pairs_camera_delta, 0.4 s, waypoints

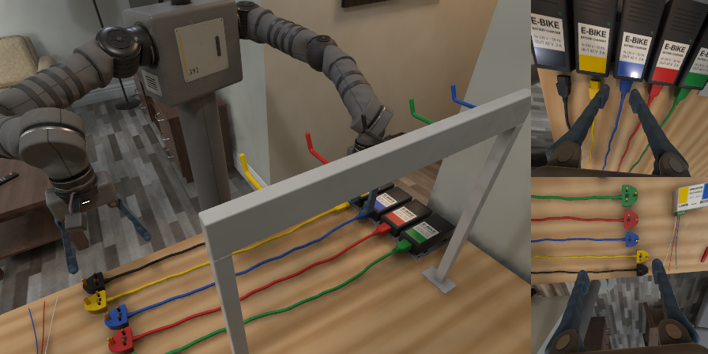R -308 142 632, 5 80 60, -84 36 -40, 124. L 262 72 876, 7 82 56, 47 47 -75, 40. Camera 659, -5 -79 -60

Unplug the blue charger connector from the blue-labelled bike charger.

R: position x=+0 y=+0 z=+0 rotation rx=+0.0 ry=+0.1 rz=+0.0 | L: position x=+17 y=+27 z=+13 rotation rx=-0.7 ry=+0.7 rz=-0.6
